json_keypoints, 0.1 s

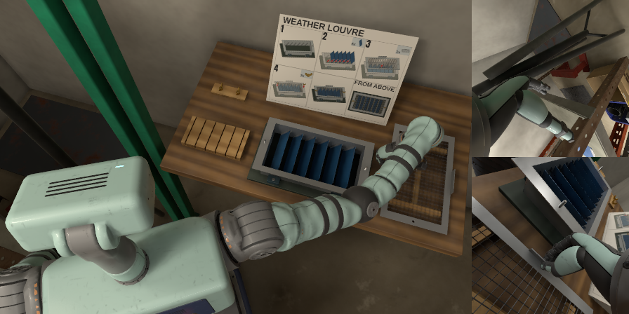R 194 -737 890, -19 -27 -94, 54 77 -33, 0, tips 14 33 104, 17 42 104, 6 44 105. L 342 206 738, -46 74 -49, -87 -27 40, 81, tips 13 10 103, 18 -89 104, 3 -90 105. Base. Camera -167 -179 1968, 44 -9 -89, -28 -96 -5
{"right": {"points": [216.6, -704.4, 1003.6, 188.2, -744.9, 893.8, 199.0, -729.5, 887.1], "thumb": [13.5, 33.5, 103.7], "index": [17.1, 42.5, 104.1], "middle": [6.4, 44.0, 104.6]}, "left": {"points": [396.9, 116.9, 796.9, 298.1, 192.3, 758.6, 386.0, 219.7, 717.9], "thumb": [12.7, 10.3, 103.3], "index": [17.8, -89.0, 104.3], "middle": [3.4, -89.5, 105.2]}, "base": [0.0, 0.0, 0.000]}

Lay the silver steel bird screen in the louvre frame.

{"right": {"points": [216.7, -703.6, 1005.1, 187.8, -745.0, 895.7, 198.7, -729.6, 888.9], "thumb": [16.8, 61.5, 87.8], "index": [15.8, 26.1, 95.0], "middle": [4.1, 35.0, 99.2]}, "left": {"points": [396.8, 117.0, 796.9, 298.0, 192.5, 758.6, 385.9, 219.8, 717.9], "thumb": [12.7, 10.2, 103.3], "middle": [3.4, -89.4, 105.3]}, "base": [-0.1, -0.1, 0.000]}
